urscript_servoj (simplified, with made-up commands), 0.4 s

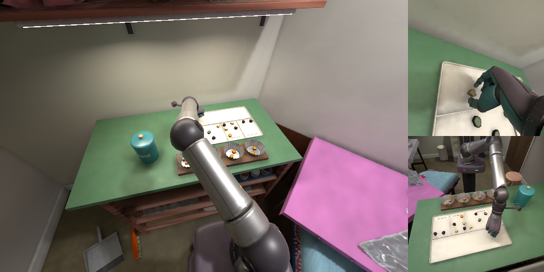R joints -35 67 -39 55 17 36 34, 763 171 26, 0 0 -100, 95 -32 0, 17, tips 15 25 124, 15 69 126, 7 43 74, -10 40 66, -22 39 60. Torso joints 647. Base. Camera 22 152 691, 67 -3 -74, -5 -100 0
servoj([-0.6109, 1.1615, -0.6779, 0.9648, 0.2978, 0.6206, 0.5857])
rq_move(211)
set_thumb([0.015, 0.025, 0.124])
set_index([0.015, 0.069, 0.126])
set_middle([0.007, 0.043, 0.074])
set_ring([-0.010, 0.040, 0.066])
set_little([-0.022, 0.039, 0.060])
set_torso([0.647])
set_base([0.000, 0.000, 0.0000])

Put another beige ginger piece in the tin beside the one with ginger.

servoj([-0.6110, 1.1774, -0.6780, 0.9640, 0.3020, 0.6069, 0.5909])
rq_move(240)
set_thumb([0.015, 0.032, 0.124])
set_index([0.015, 0.061, 0.126])
set_middle([0.007, 0.043, 0.075])
set_ring([-0.010, 0.040, 0.065])
set_little([-0.021, 0.039, 0.059])
set_base([0.000, 0.000, 0.0001])
